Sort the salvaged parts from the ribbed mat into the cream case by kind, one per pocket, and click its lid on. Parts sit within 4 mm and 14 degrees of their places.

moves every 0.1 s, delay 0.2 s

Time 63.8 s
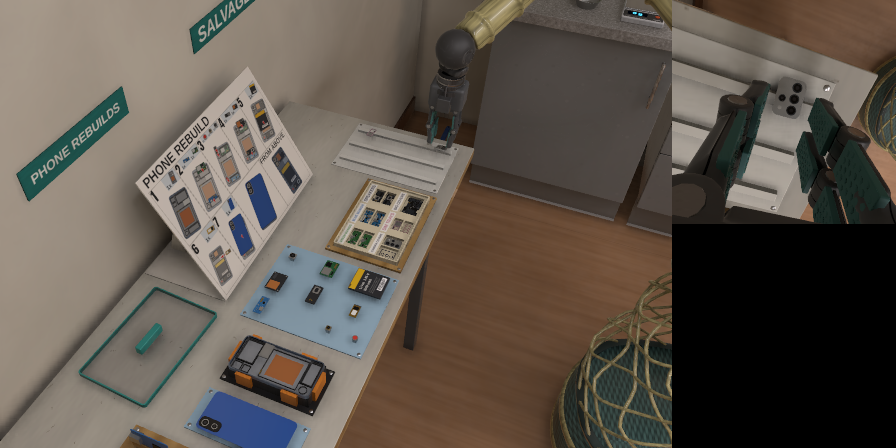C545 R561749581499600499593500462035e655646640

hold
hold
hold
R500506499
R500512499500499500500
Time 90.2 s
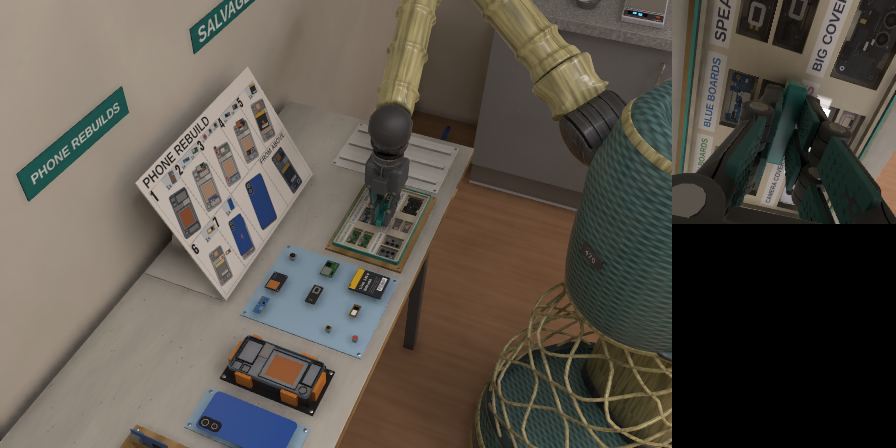C545 R522753517500600500591500459014e559645620

hold
hold
R500501500
R500502500500500500512
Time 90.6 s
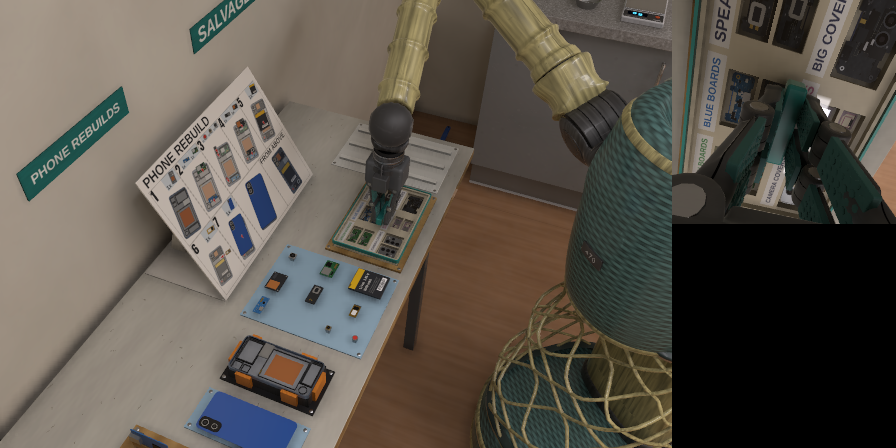C545 R522752517500600500591500459014e559645620

hold
hold
hold
R501499499500500500540
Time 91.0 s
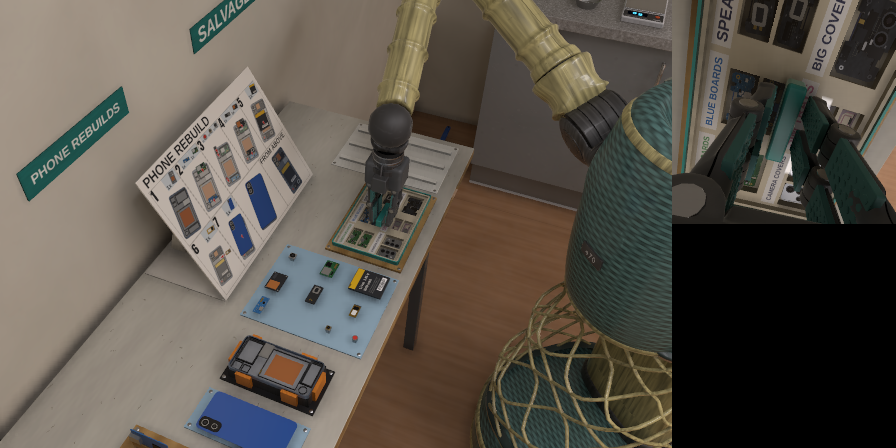C545 R522753517500600500591500459026e559645620

R501494499500500500540
R500485500500500500540e506499505
R500471500500500500540e512497508
R501459500500500500536e515496509
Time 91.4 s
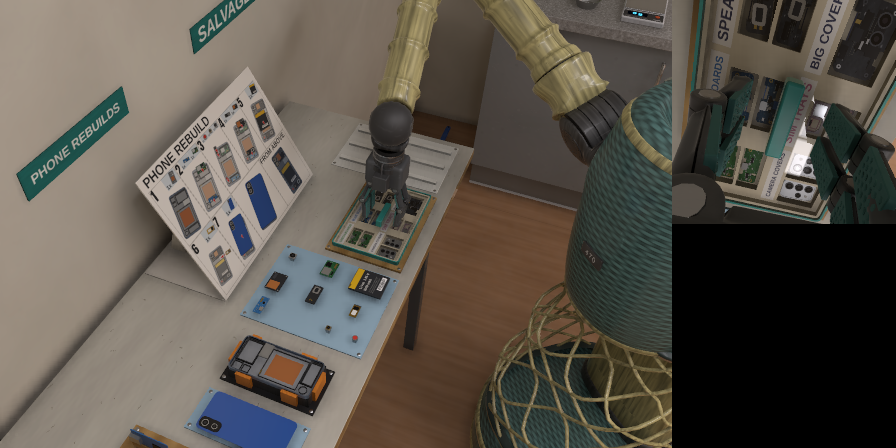C545 R522749517500600500591500459076e560645621

R501455499e510509514
R501457499e502523517
R500469500e497524513
R499480500e496517507
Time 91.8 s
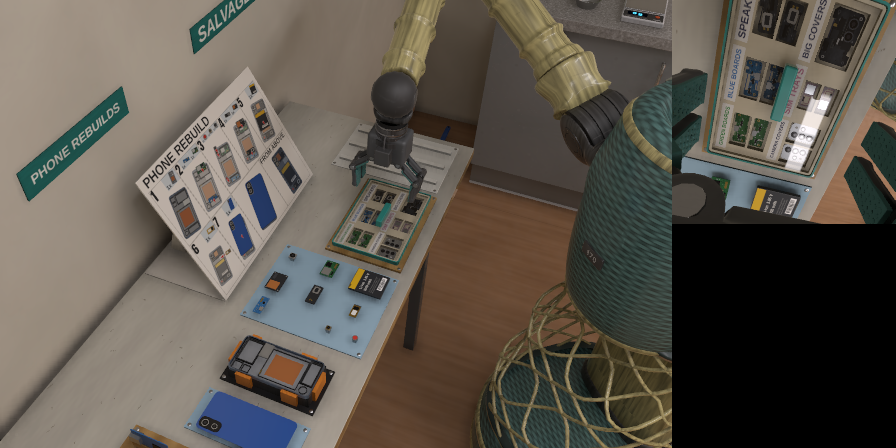C545 R522733517499600500591500459112e565646625

R500491499e497509503
Re498503501
hold
hold
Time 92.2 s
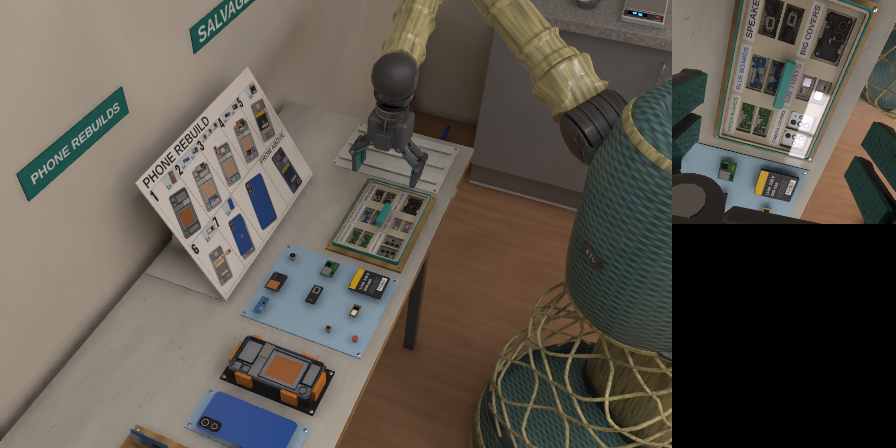C545 R522725517500600500591500459112e563653629

hold
hold
hold
hold
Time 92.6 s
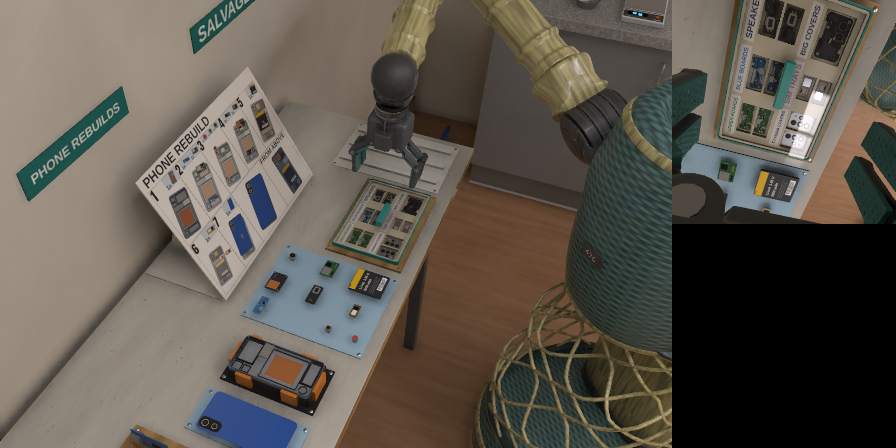C545 R522725517500600500591500459112e563653629

hold
hold
hold
hold
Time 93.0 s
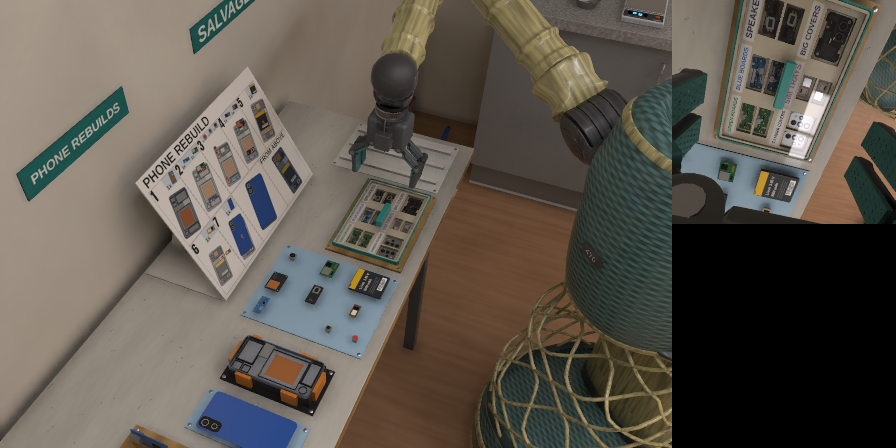C545 R522725517500600500591500459112e563653629

hold
hold
hold
hold
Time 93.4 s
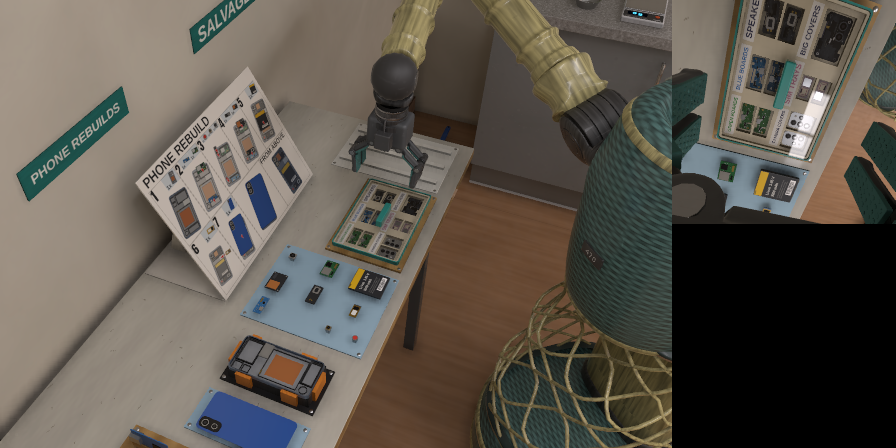C545 R522725517500600500591500459112e563653629

done
